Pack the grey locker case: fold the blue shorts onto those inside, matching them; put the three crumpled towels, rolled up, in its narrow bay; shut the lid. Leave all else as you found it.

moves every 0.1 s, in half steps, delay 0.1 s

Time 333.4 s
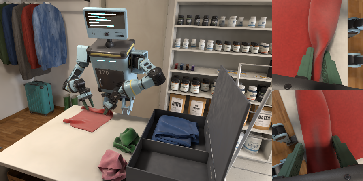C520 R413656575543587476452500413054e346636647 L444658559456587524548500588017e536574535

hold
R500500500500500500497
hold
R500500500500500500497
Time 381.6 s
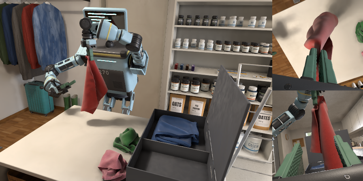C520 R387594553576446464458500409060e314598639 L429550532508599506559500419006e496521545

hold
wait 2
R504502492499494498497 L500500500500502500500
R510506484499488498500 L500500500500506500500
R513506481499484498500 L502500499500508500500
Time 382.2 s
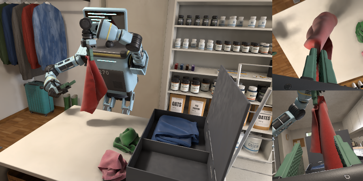C520 R387594552576445466459500409057e314598638 L429550532508599506559500419006e496521545

R513506481501482497497 L502500499500508500500
R513506481501482497500 L500500500500506500500
R515508480499482498497 L499500503500506500500
R516508478499482498500 L501500502500508500500
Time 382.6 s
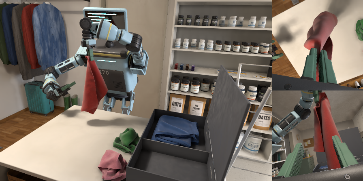C520 R390596548579444476471501404054e318601629 L430550532509599506555500416006e496521544

R516508478499480498497e524502450 L500500500500508500500
R515506476501480497500 L500500500500508500500
R515508476501480497497 L500500500500510500500
R515508476499480496500 L500500500500510500500
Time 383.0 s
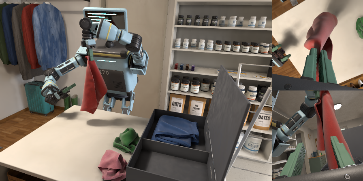C520 R393597543581443488486501401048e323602618 L429551532509599505550500414006e496521544

R515508476499478496497 L500498500500508500500
R515508476501480497500 L500500500500508500500
R516508478501480497497 L501500502500508500500
R514506479499480498500 L501500502500508500500
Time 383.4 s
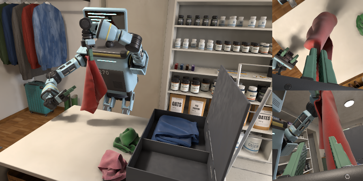C520 R397599538580441501502501400042e332604607 L429550532509599505545500411006e496522544

R512506479499482498500 L502498499500508500500
R512508479501484497500 L502500499500508500500
R512506479501484497497 L500500500500506500500
R510506480499484498500 L500500500500506500500
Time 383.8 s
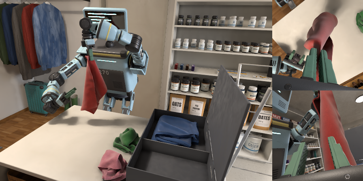C520 R399601533578439513516500401039e342605597 L430550532510599504540500408006e496522544

R510504484499486498500 L500500500500506500500
R508504491499490498500
hold
hold
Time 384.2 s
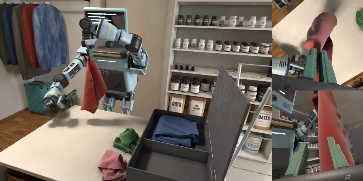C520 R402602530576438521526500404036e353605590 L430551532510599504537500407006e496522544

hold
hold
hold
hold
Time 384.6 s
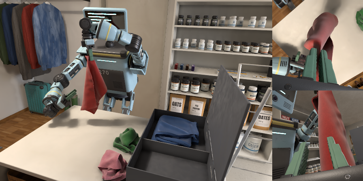C520 R401602530576438521527499404036e354605590 L430551532510599504537500407006e496522544

hold
R500488500e502498506 L501488502498502501500e500496500
R500468500498500501500e516492511 L501468504496502501500e499482504
R500448500496500501500e533478512 L502450506e499462515
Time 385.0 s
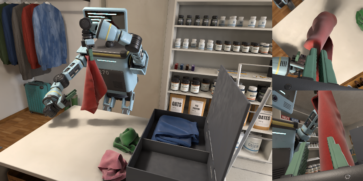C520 R402601530576438521527500404036e354605590 L430550532510599504536500407006e496522544

R500440500496502501500e541466510 L502442508498500501500e497450522
R501436502496502501500e540450506 L501446504498500501500e495452525
R502418506492500502500e526430502 L500456500e494458525
R503394510487498504500e511414503 L499464498e492460528
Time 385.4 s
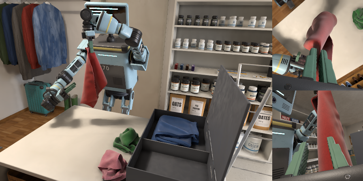C520 R401587530576440522526497403036e361597592 L430537534509600501537498407006e495512548

R504396513485500505500e514412504 L499476496e491466530
R504432511489500504500e540420495 L495496491504502499500e488480527
Re534458493 L497510490
L499514492502500499500
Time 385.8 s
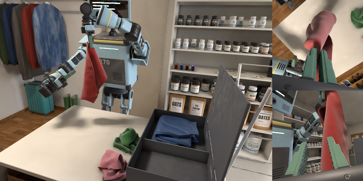C520 R402566533578445529526488404036e366578592 L430531533509600502536499407006e493505555

hold
hold
R501492502
hold
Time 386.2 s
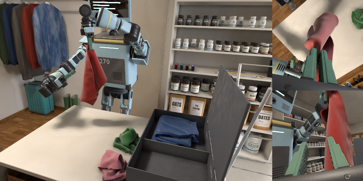C520 R402567532578445529527488404036e367578591 L430533532510599504537500407006e493506555

hold
hold
hold
hold
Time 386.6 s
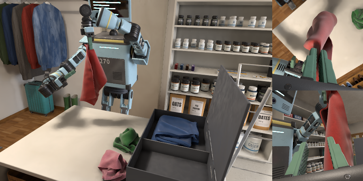C520 R402567532578445529527488404036e367578591 L430533532510599504537500407006e493506555

hold
hold
hold
hold
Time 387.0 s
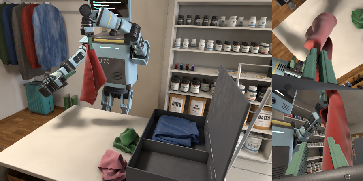C520 R402567533578445529527488404036e367578591 L430533532509599503537500407006e493505555

hold
hold
hold
hold
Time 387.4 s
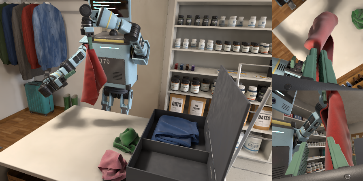C520 R402567533578445529527488404036e367578591 L430533532509599503537500407006e493505555

hold
hold
hold
hold
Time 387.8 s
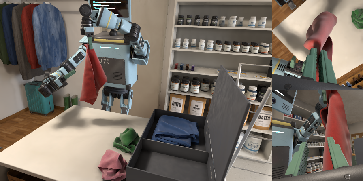C520 R402567533578445529527488404036e367578591 L430533532509599503537500407006e493505555

hold
hold
hold
hold
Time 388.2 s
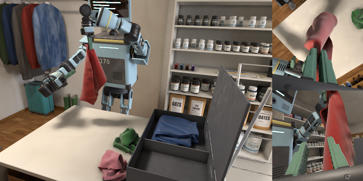C520 R402567533578445529527488404036e367577591 L430533532509599503537500407006e493505555

hold
hold
hold
hold
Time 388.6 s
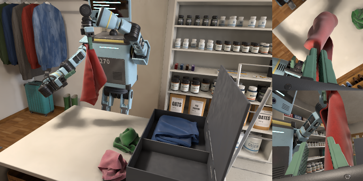C520 R402567533578445529527488404036e367577591 L430533532509599503537500407006e493505555

hold
hold
hold
hold
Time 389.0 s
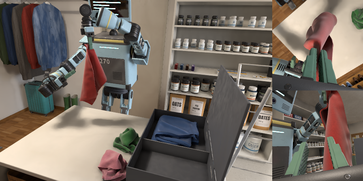C520 R402567533578445529527488404036e367577591 L430533532509599503537500407006e493505555

hold
hold
hold
hold
